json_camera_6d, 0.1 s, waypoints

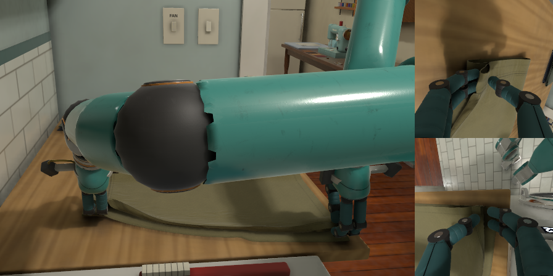R 234 149 738, 5 81 58, 13 57 -81, 11, tips 0 -15 145, 12 14 146, -12 14 146. L -210 114 797, -15 58 80, -11 -82 57, 12, tips 0 15 145, 12 -14 146, -12 -14 146. Base. Camera 412, 2 -94 -33
{"right": {"position": [0.234, 0.149, 0.738], "rotation": [0.990, -0.117, 0.077, 0.130, 0.568, -0.813], "gripper": 0.011, "thumb": [0.000, -0.015, 0.145], "index": [0.012, 0.014, 0.146], "middle": [-0.012, 0.014, 0.146]}, "left": {"position": [-0.210, 0.114, 0.797], "rotation": [-0.982, -0.002, -0.186, -0.106, -0.815, 0.569], "gripper": 0.012, "thumb": [0.000, 0.015, 0.145], "index": [0.012, -0.014, 0.146], "middle": [-0.012, -0.014, 0.146]}, "base": [0.000, 0.000, 0.000]}

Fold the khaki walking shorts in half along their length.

{"right": {"position": [0.234, 0.151, 0.735], "rotation": [0.990, -0.118, 0.079, 0.131, 0.547, -0.827], "gripper": 0.021, "thumb": [0.000, -0.021, 0.146], "index": [0.012, 0.019, 0.147], "middle": [-0.012, 0.019, 0.147]}, "left": {"position": [-0.210, 0.115, 0.794], "rotation": [-0.983, -0.006, -0.185, -0.109, -0.785, 0.610], "gripper": 0.023, "thumb": [0.000, 0.021, 0.146], "index": [0.012, -0.019, 0.147], "middle": [-0.012, -0.020, 0.147]}, "base": [0.000, 0.000, 0.000]}
